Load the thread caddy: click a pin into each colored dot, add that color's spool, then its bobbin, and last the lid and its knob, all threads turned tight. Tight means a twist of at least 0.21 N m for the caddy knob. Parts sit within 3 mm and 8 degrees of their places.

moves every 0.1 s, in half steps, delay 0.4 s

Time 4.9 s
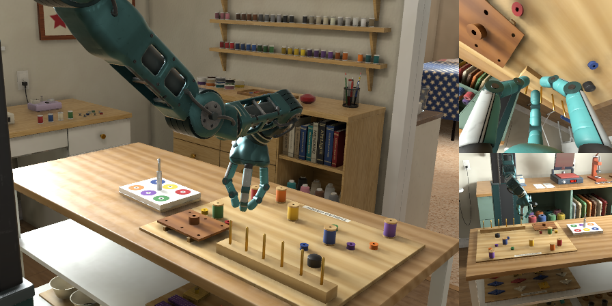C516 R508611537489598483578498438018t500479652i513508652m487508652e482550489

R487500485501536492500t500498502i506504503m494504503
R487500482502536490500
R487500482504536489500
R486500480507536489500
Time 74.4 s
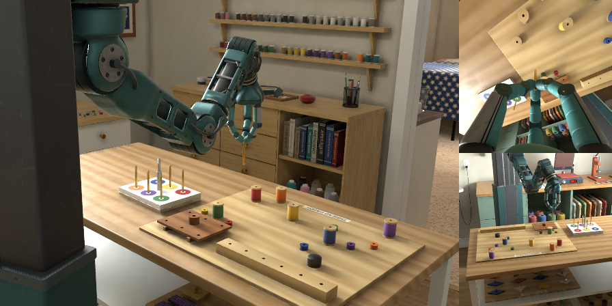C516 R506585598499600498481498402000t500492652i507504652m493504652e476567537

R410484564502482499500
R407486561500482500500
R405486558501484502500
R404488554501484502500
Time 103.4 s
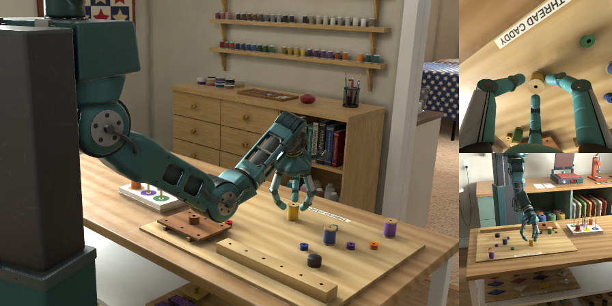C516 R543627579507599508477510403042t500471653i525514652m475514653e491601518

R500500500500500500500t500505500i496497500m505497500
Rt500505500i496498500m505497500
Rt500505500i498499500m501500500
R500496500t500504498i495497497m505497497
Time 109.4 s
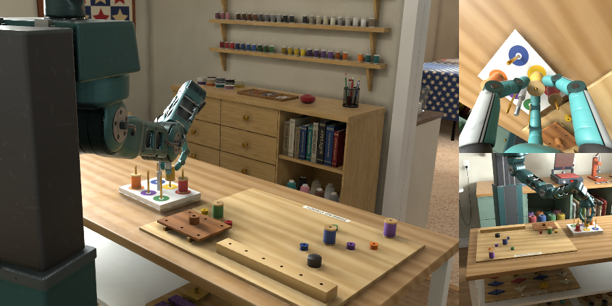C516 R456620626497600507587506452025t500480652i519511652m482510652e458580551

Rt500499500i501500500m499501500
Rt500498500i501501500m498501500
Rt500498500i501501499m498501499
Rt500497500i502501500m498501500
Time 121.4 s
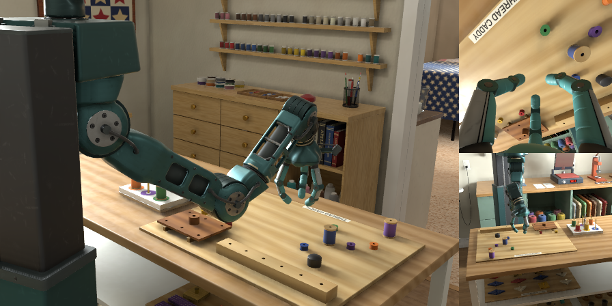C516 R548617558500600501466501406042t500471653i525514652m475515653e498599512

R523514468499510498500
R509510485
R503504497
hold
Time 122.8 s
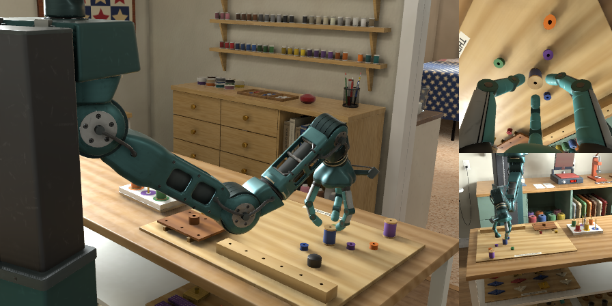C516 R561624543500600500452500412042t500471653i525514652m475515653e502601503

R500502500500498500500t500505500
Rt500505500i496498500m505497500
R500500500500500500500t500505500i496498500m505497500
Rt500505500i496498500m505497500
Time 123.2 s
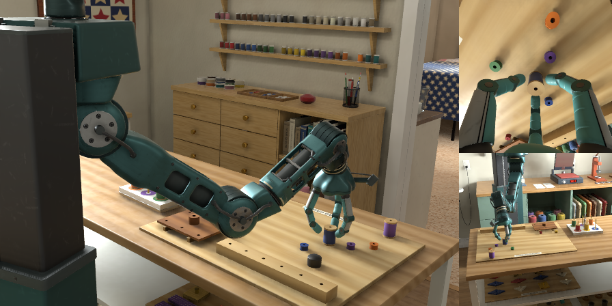C516 R561628543500600500452500412038t500473653i524514652m477513653e501602502

Rt500505500i496498500m501499500
R498496501t500503499i496498499m504497498
R500492500t500507497i491495496m510494495
R500482500t500510494i486492492m515491491
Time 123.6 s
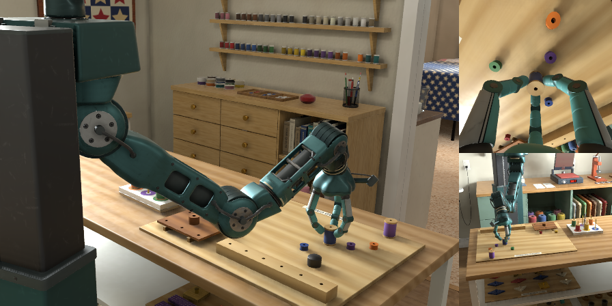C516 R561628543500600500453500412028t500478653i520512653m481511653e501602502

R499474498m515492492
R500470500t500510495
R500470500
R500480500
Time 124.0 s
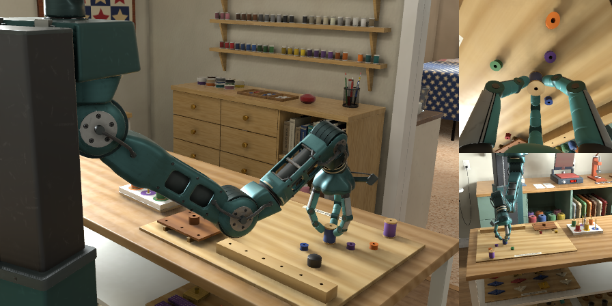C516 R561626543500600500453500412026t500480652i519511652m482510652e501601502

hold
hold
hold
R483492516500498500500
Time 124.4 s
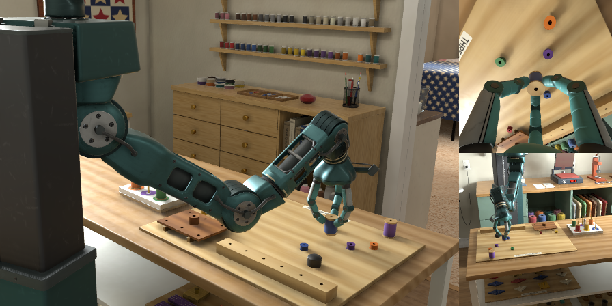C516 R561620543500600500452500412025t500480652i519511652m483510652e503599503

R466484537500492500500
R445484558500488500500
R432488572500484500500
R423490578498482501500
R421490579500482500500
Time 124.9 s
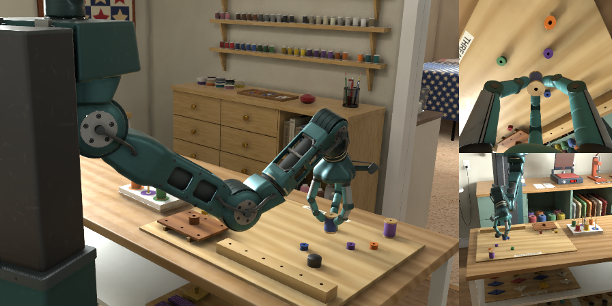C516 R559619545500600500454500411025t500480652i519511652m483510652e502599505

R421488577500482500500
R418488576500480500500
R418486576500480500500
R418484576500480500500
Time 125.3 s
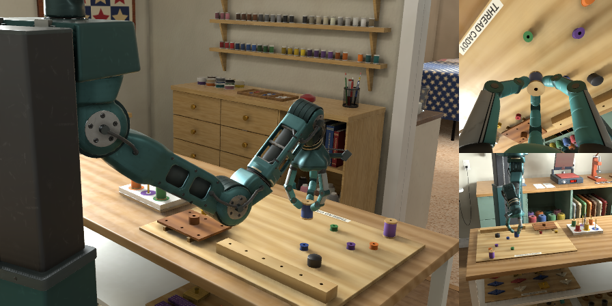C516 R544616560500600499465500406025t500480652i519511652m483510652e495600515

R417482574501482502500
R416482572501482502500
R417484570500482500500
R416482568500482500500
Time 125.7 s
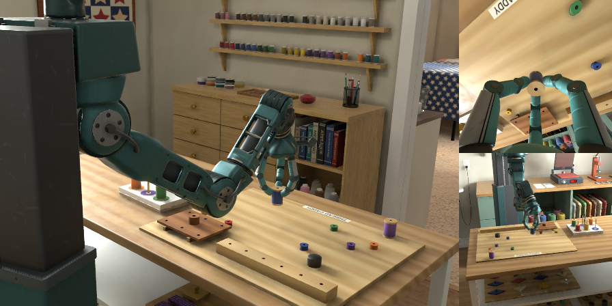C516 R527614577501600499479499402025t500480652i519511652m483510652e487598525

R415482569500482500500
R412482568502482499500
R411484566502482499500
R411484566500484500500
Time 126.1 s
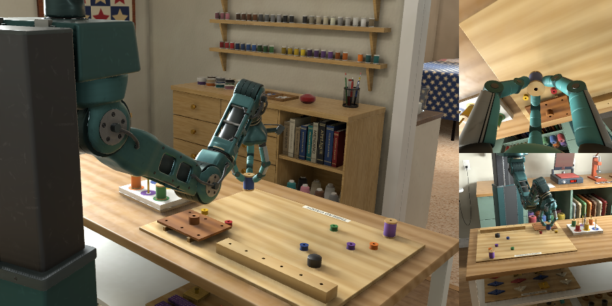C516 R509610593501600499492499400025t500480652i519511652m483510652e478594535

R410484564500484500500
R408484563501484502500
R408486563503484501500t500509496m514493493
R409488560502484499500
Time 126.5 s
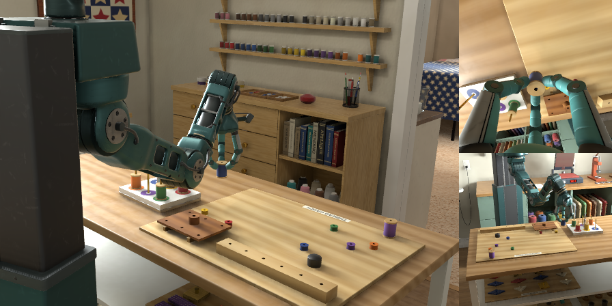C516 R490606607501600499506499400025t500480652i519511652m483510652e468588544

R408490559502486499500
R410492558502486499500
R417496550500488500500
R429502543501490502500
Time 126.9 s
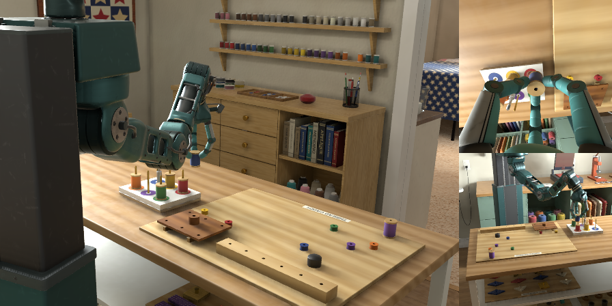C516 R470603621501600499518499402025t500480652i519511652m483510652e458579551

R448508532503492501500
R467512519
R484508509i486493493m514493493
Rm514493493
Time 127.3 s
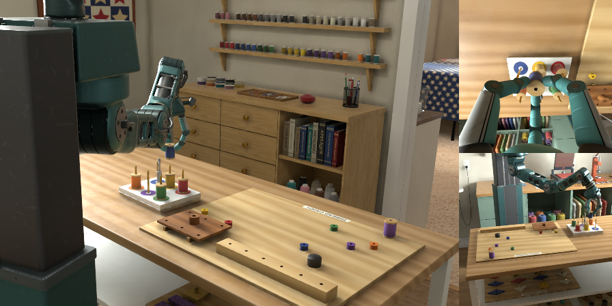C516 R452602633502600499527498404025t500480652i519511652m483510652e448567556

R500500500m514493493
Rm514493493
R500502500m514493493
R500508500m514493493
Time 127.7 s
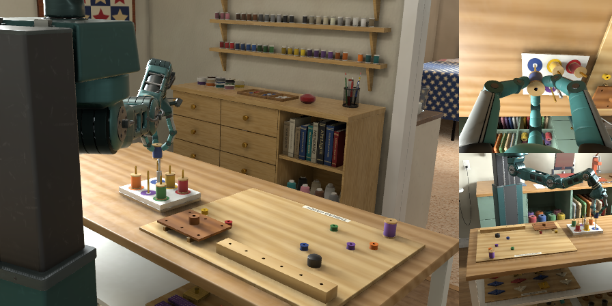C516 R445604637501600500530499404025t500480652i519511652m483510652e445565557

R500514500m514494493
R501516502m514494493
R501514502m514494493
Rm514494493
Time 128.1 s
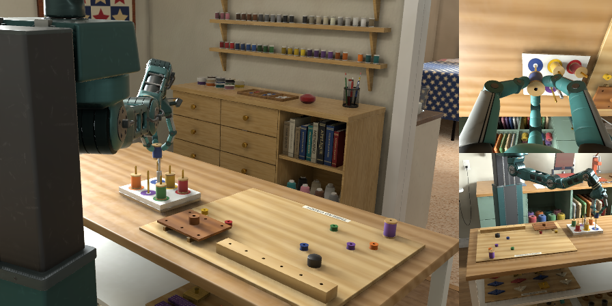C516 R445605637501600500529500404025t500480652i519511652m483510652e445566556

Rm514494493
Rm514494493
Rm514494493
R500502500m514494493
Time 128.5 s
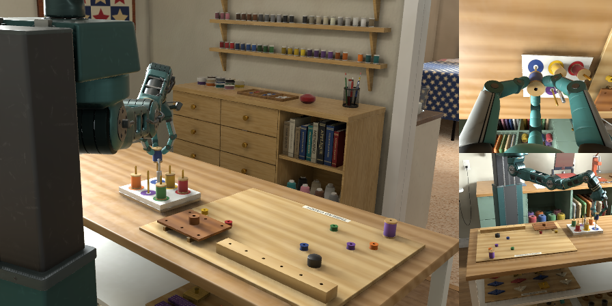C516 R445608637501600500529500404025t500480652i519511652m483510652e445567556

R500514500m514494493
R500530500m514494493
R500544500m514494493
R500550500m514494493
R500548500m514494493
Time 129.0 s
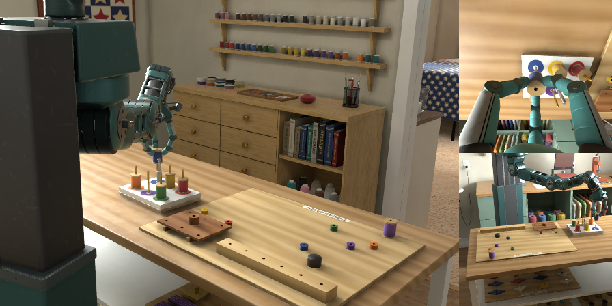C516 R445609637501600500529500404025t500480652i519511652m483510652e445567556

R500540500m514494493
R500530500m514494493
R500520500t500507497i489494495m511495495
R500512500500498500500t500502499i496498498m504498498
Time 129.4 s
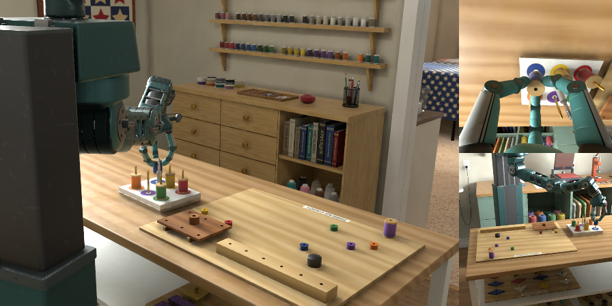C516 R445619637501600500529500404025t500480652i519511652m483510652e445572555

R500504500t500499500i501500500m499500500
Rt500499500m499501500
Rt500498500i501501500m499501500
Rt500498500i502501500m498501500
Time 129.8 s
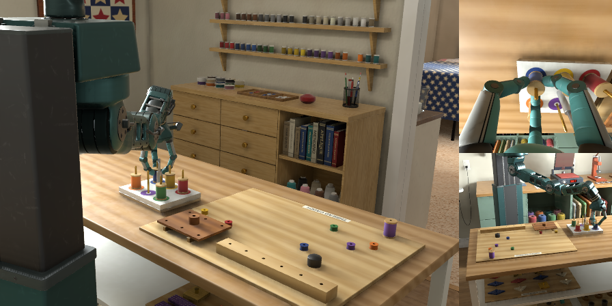C516 R445624637501600500530500405026t500480652i519511652m482510652e445573555

Rt500497500i503501500m498501500
Rm498501500
R500494500t500498500i501500500m497502500
R500474500t500498500
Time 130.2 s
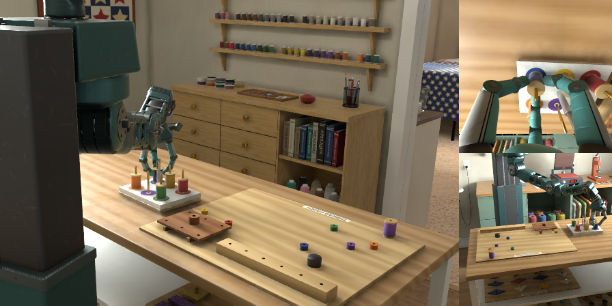C516 R445624637501600500530500405031t500477652i521512652m480511652e445574555

R502450499
R515428493502502499500
R532418488502506499500t500497500i502501500m498501500
R563438479504510500500m498501500
R587466470506514499500i502501500m498501500
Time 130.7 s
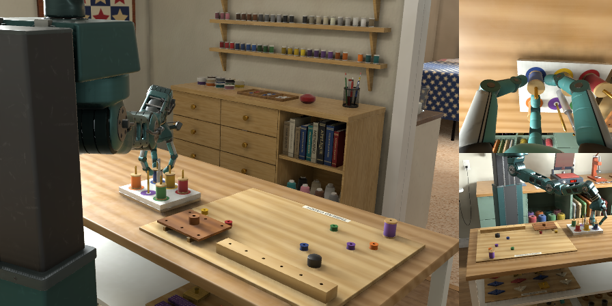C516 R445620637501600500530500405036t500474652i523513652m477513652e445572555

R599492462506516499500
R601502461506516499500
R601508461504518500500
R598508460504518500500
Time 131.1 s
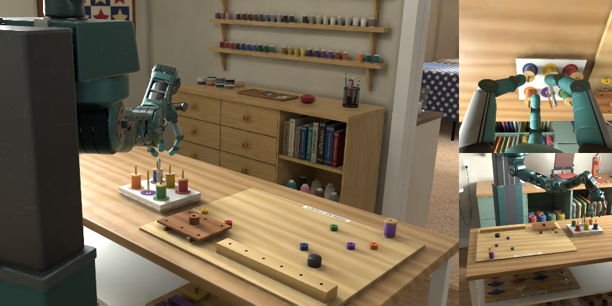C516 R455606634502600503525503403040t500471652i524514652m476514652e452575553

R600508460505518498500
R599510458505518498500
R599510458505518498500
R597510457505518498500
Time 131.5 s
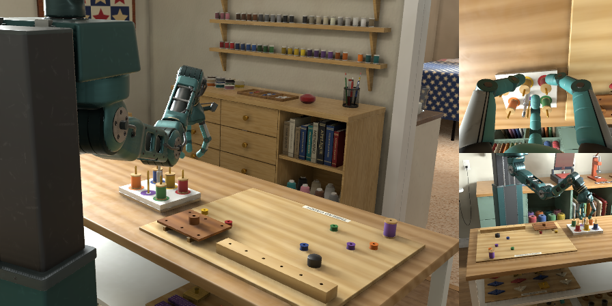C516 R476606625503600508512507401041t500471652i525514652m475515652e463584548

R596510455506518495500
R596512455506518495500
R595512453505518498500
R597512452505518498500
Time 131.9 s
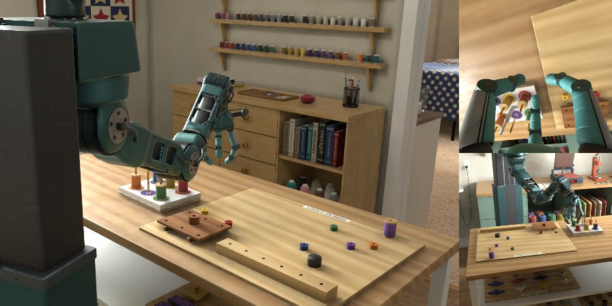C516 R498608616505599512499512401041t500471652i525514652m475515652e473590541

R594512451505518496500
R594512451505518496500
R592510450506518495500
R591510448506518495500
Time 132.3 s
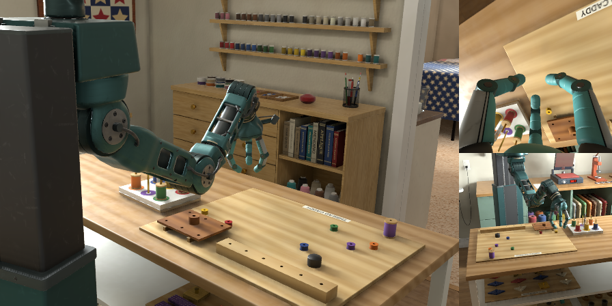C516 R519610606509598516486517402042t500471652i525514652m475515652e482593533

R593512448504516494500
R593512448504516494500
R592510446504518494500
R591510444505518496500
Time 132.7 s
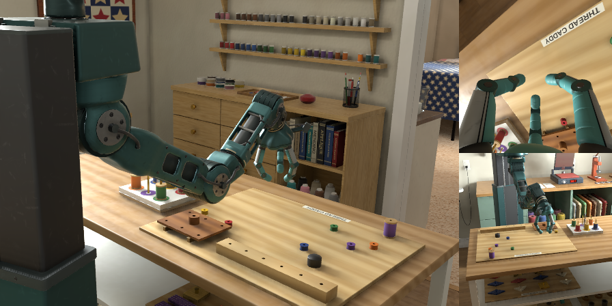C516 R542613594515597519472522407042t500471652i525514652m475515652e489595526

R588508443505516496500
R588506443506516493500
R589508440505516491500
R588508441504514494500
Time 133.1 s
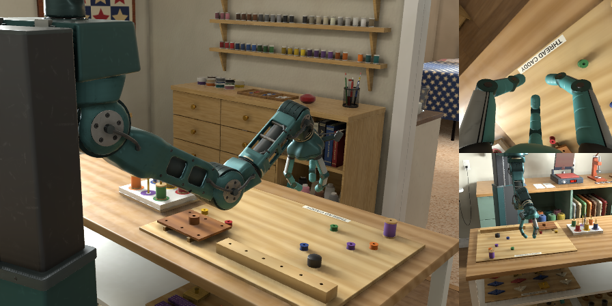C516 R559615584521596519463525411042t500471652i525514652m475515652e497594518

R586504442504514494500
R583504441503514492500
R574506445502514495500
R563508454502512495500
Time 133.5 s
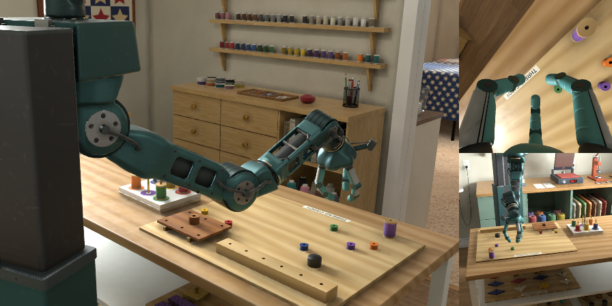C516 R579617571527594519454530417042t500471652i525514652m475515652e504591511

R545510469502508495500
R528512479
R515508489
hold
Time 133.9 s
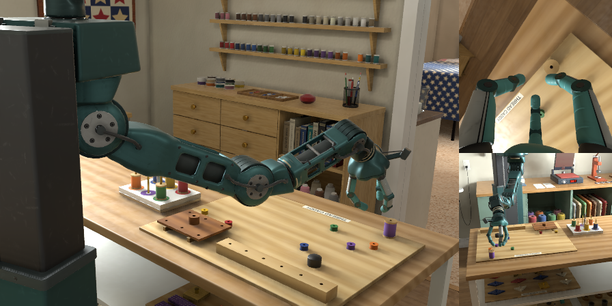C516 R596618559532593518447534422042t500471652i525514652m475515652e511584506

R500500500
hold
hold
hold
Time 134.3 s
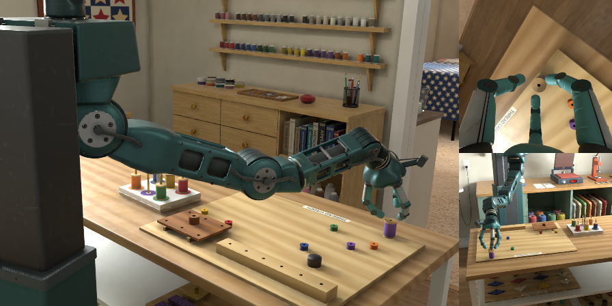C516 R602620555534592518446535424042t500471652i525514652m475515652e512582504

R496512500
R493524499
R493528499
R497526499500502500500
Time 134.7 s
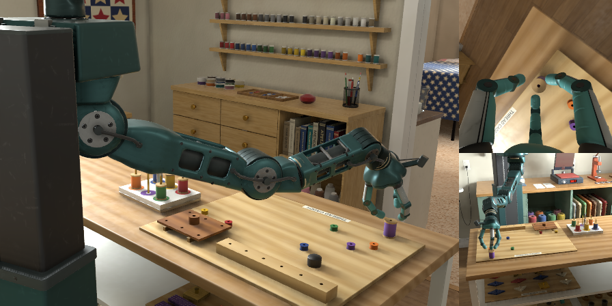C516 R602620555534592518446535424042t500471652i525514652m475515652e512582504

R497520499
R500514500t500502500i498499500m502499500
R500508500500498500500t500504500i496498500m504498500
hold
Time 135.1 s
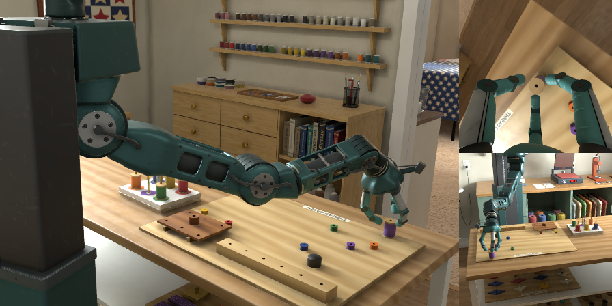C516 R600626554534592518445535424042t500471652i525514652m475515652e511585504

Rt500504500i496498500m504498500
Rt500504500i496498500m504498500
Rt500504500i496498500m504498500
Rt500504500i496498500m504497500
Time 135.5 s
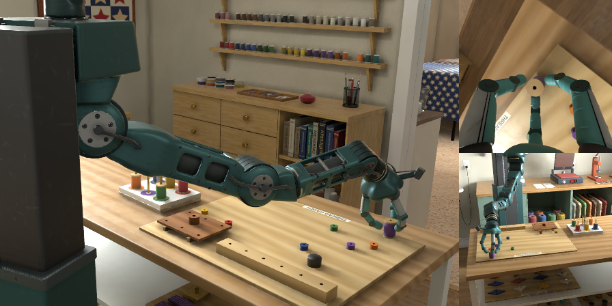C516 R600628554534592518446535424035t500474652i522513652m477513652e511586504

R500496500t500502499i497498498m504498498
R500492500t500506498i492495496m509495496
R500484500t500509496i487492493m513492493
R500474500t500510496m513492493
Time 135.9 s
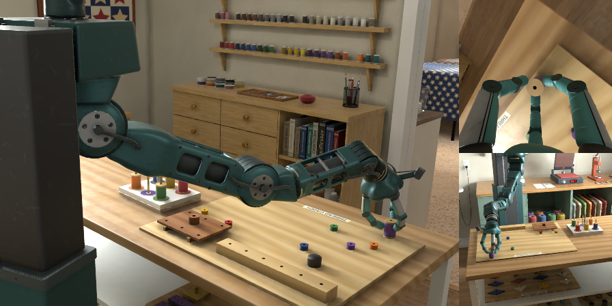C516 R600628554534592518446535424029t500477653i520511653m480512653e511586504

R500468500
R500468500500502500500t500508496
R500480500
hold
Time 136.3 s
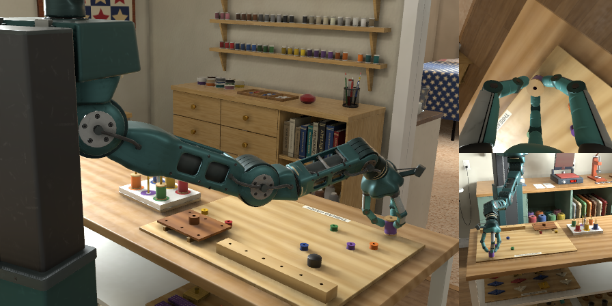C516 R600625554534592518446535424026t500479652i519511652m481511652e511585504

Ri487493494
hold
R496498502
R479492512500496500500
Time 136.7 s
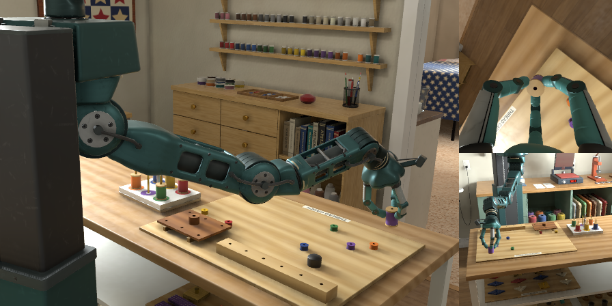C516 R600620554534592518445535424026t500479651i519511652m481511652e511584504

R460486522500492500500
R435486536500488500500
R416488546498486501500
R406492551498484501500
R404494550499482503500
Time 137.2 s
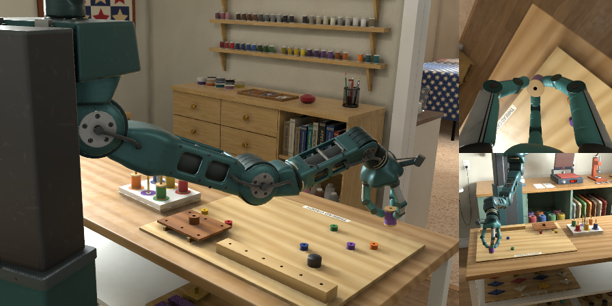C516 R598619556534592519447535423026t500479651i519511652m481511652e509588505

R401494549499480503500
R402490546499482503500
R402488546499482503500
R401488544498480501500
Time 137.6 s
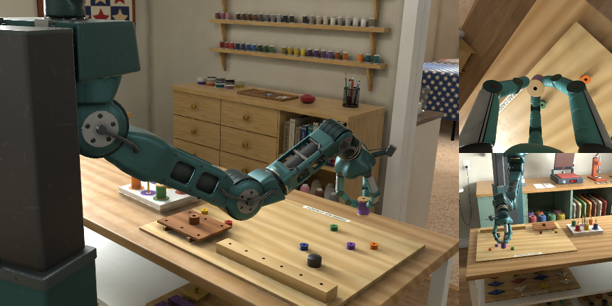C516 R580617566532592521455535418026t500479651i519511652m481511652e500598509

R401488542496480502500
R401488542497480503500t500507497i487493493m513494493
R402486541499478503500i486493493m514494493
R402486540499478503500i486493493m513494493
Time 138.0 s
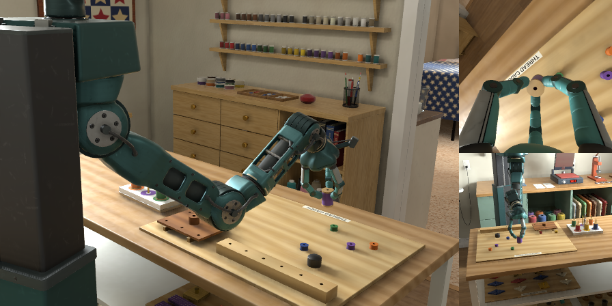C516 R558615576528593525467534412026t500479651i519511652m481511652e492605513

R398486537499478503500i487493494m513494494
R398484537498478501500i487493494m513494494
R398484537498478501500i487493494m514494494
R399486534499478503500i487493494m514494494
